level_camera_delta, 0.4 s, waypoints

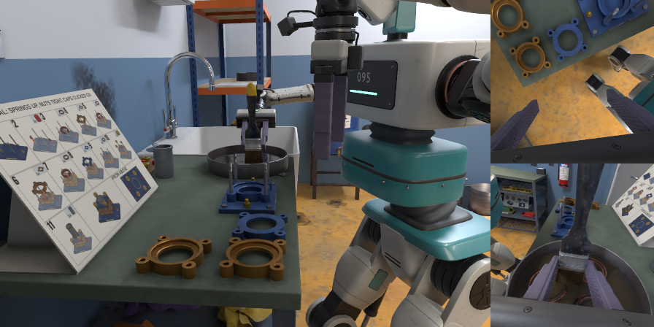R 18 259 1127, -9 44 -89, -99 1 10, 50. L 143 145 636, 0 100 0, 39 1 92, 128. Base. Camera 331, -1 27 96, 100 2 0

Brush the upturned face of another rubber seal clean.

R520500520500501500490 L500499501 B500500500
